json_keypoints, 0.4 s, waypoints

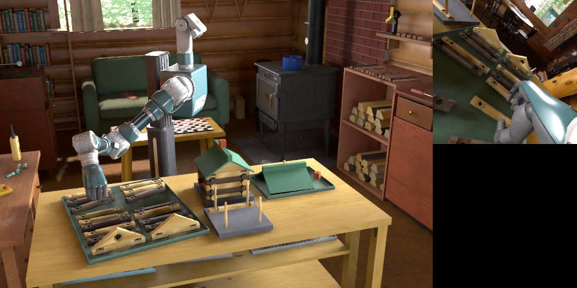R 9 -727 52, -3 4 -100, 72 -70 -5, 26, tips 16 18 107, 17 73 108, 6 43 74, -10 40 66, -22 40 59. Base. Camera 911 -2020 810, -32 89 -34, 94 33 -2
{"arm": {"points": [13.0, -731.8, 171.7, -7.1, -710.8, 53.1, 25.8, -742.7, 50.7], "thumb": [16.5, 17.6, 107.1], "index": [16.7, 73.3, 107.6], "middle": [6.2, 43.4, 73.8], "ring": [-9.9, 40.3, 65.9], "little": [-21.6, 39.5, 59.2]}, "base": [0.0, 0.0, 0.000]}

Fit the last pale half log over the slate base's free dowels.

{"arm": {"points": [9.2, -724.1, 170.5, -3.2, -710.3, 50.4, 24.0, -736.8, 50.6], "thumb": [16.5, 22.3, 105.9], "index": [16.9, 67.9, 107.6], "middle": [6.3, 43.4, 73.4], "ring": [-10.0, 40.3, 66.0], "little": [-21.4, 38.9, 58.5]}, "base": [0.0, -0.1, 0.000]}
